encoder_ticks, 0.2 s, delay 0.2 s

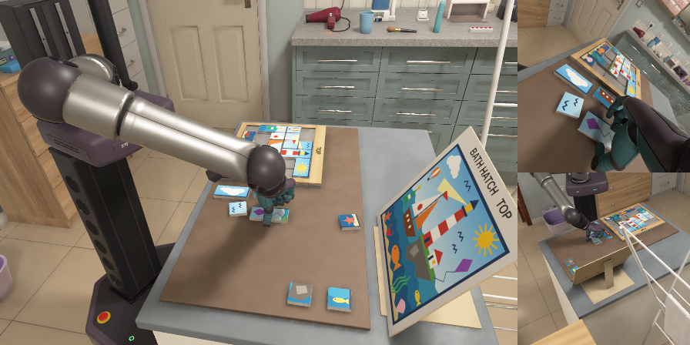R joints 40 73 60 80 -25 66 -101, 536 39 17, 0 0 -100, -39 92 0, 31, tips 16 15 108, 16 78 108, 7 44 74, -10 40 66, -22 39 60. Torso joints 719. Camera 883 -477 579, -48 66 -58, 83 55 -5
2505,2882,2725,2954,1764,2800,895,31,16,15,108,16,78,108,7,44,74,-10,40,66,-22,39,60,719

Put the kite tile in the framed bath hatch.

2498,2897,2717,2948,1758,2793,888,22,17,20,106,17,70,107,7,44,74,-10,40,65,-21,39,59,719
